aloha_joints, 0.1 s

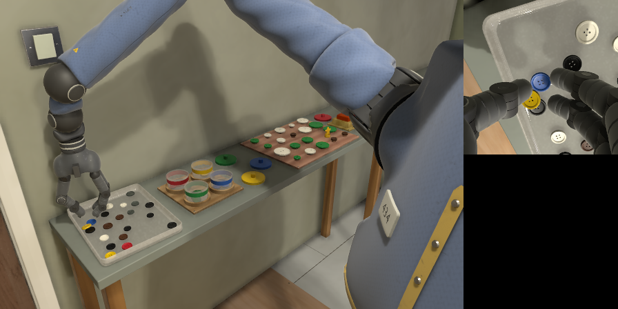R joints -46 138 21 102 -49 23 -57, 756 -485 50, 0 0 -100, -96 -28 0, 16, tips 0 -20 176, 15 19 178, -15 19 178. Torso joints 553. Base. Camera 387 376 612, -2 -90 -44, -100 4 -3
[-0.809, 2.411, 0.364, 1.773, -0.854, 0.404, -1.000, 0.11, 0.000, -0.020, 0.176, 0.015, 0.019, 0.178, -0.015, 0.019, 0.178, 0.553, 0.000, 0.000, 0.000]

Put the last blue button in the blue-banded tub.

[-0.820, 2.408, 0.369, 1.774, -0.852, 0.396, -0.972, 0.11, 0.000, -0.020, 0.176, 0.015, 0.018, 0.178, -0.015, 0.019, 0.178, 0.552, 0.000, 0.000, 0.000]
